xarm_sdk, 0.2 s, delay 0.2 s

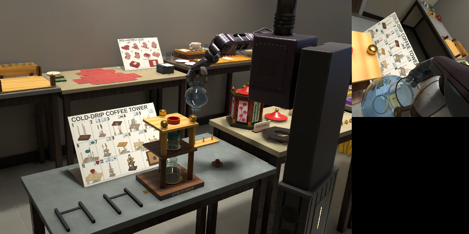R 438 -73 407, 0 0 -100, 92 39 0, 43, tips 13 11 104, 20 66 105, 5 66 105, -9 35 47, -18 35 43. Base. Camera -463 1128 777, 61 -72 -33, -76 -65 3
arm.set_servo_cartesian([437.5, -73.0, 407.4, -179.8, 0.1, 113.0])
arm.set_gripper_position(452)
arm.move_thumb(12.6, 10.6, 104.5)
arm.move_index(19.9, 66.4, 105.2)
arm.move_middle(5.1, 65.7, 105.3)
arm.move_ring(-8.8, 35.1, 47.2)
arm.move_little(-18.3, 34.7, 43.1)
base.move(0.0, 0.0, 0.0)

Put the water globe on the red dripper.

arm.set_servo_cartesian([426.4, 38.1, 451.7, -179.8, -0.1, 127.7])
arm.set_gripper_position(298)
arm.move_thumb(13.7, 31.9, 100.4)
arm.move_index(18.8, 54.3, 103.3)
arm.move_middle(5.0, 55.0, 102.8)
arm.move_ring(-9.0, 35.4, 46.9)
arm.move_little(-17.9, 34.7, 43.1)
base.move(0.1, 0.2, 0.0)
